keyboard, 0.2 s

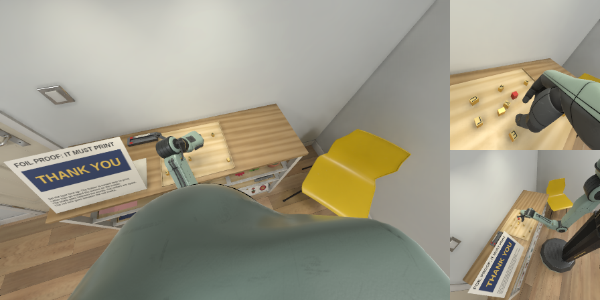R -179 697 451, -17 97 18, 68 -2 73, 17, tips 20 31 148, 21 83 150, 8 52 89, -14 48 79. Base. Camera 791, 0 85 52, 100 0 0

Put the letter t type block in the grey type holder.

> a4 w3 k4 q5 l5 thumb 0 -2 0
